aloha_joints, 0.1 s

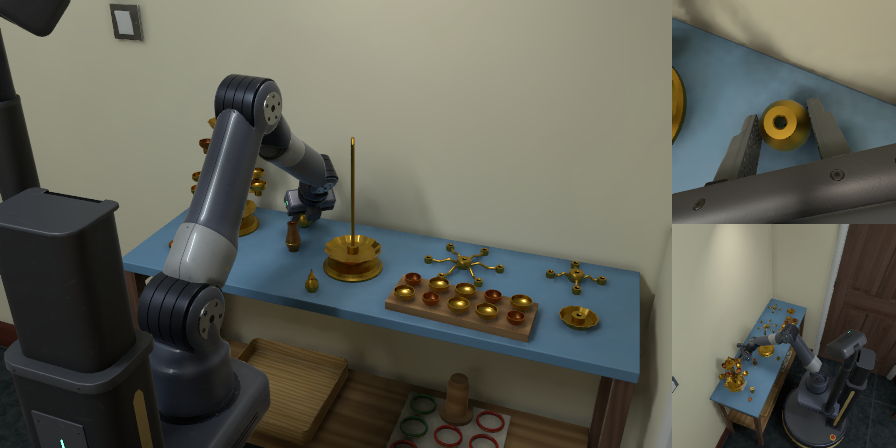R joints 5 45 82 51 35 -83, 654 47 22, 48 40 -78, 64 -77 0, 43. Torso joints 329. Base. Camera -704 -574 774, 83 33 -46, 36 -93 -1
[0.087, 0.788, 1.426, 0.893, 0.602, -1.452, 0.39, 0.329, 0.000, 0.000, 0.000]

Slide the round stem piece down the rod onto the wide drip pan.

[0.086, 0.790, 1.421, 0.887, 0.605, -1.446, 0.30, 0.329, 0.000, 0.000, 0.000]
